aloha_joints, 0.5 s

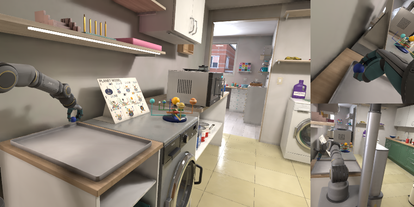R joints 83 59 18 54 -19 28 34, 274 -632 55, 34 -3 -94, -7 -100 0, 24, tips 13 20 104, 18 58 105, 3 56 105. Torso joints 525. Base. Camera -581 23 348, 47 -86 -18, -87 -48 5
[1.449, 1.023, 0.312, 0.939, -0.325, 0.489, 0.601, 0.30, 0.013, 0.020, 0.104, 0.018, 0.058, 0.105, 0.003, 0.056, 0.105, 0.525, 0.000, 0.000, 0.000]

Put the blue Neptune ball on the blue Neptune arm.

[1.428, 0.938, 0.341, 0.705, -0.275, 0.801, 0.544, 0.12, 0.014, 0.031, 0.102, 0.017, 0.052, 0.104, 0.003, 0.053, 0.104, 0.525, 0.000, 0.000, 0.000]
